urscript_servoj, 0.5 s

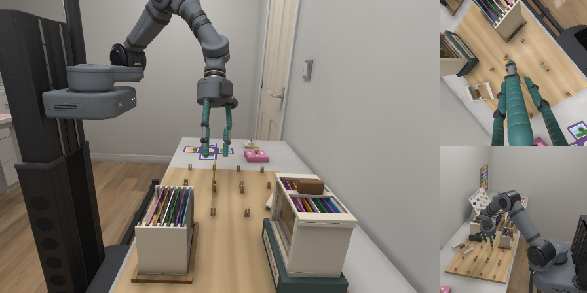R joints -58 92 42 97 -50 38 79, 474 -212 166, 0 -42 -91, -100 1 -1, 56. Torso joints 821. Base. Camera 472 -834 398, 3 94 -33, 100 -2 4
servoj([-1.0095, 1.6004, 0.7353, 1.6948, -0.8666, 0.6646, 1.3871])
rq_move(143)
set_torso([0.821])
set_base([0.000, 0.000, 0.0000])

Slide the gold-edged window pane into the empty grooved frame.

servoj([-1.0052, 1.5824, 0.7900, 1.6595, -0.8783, 0.6783, 1.4369])
rq_move(189)
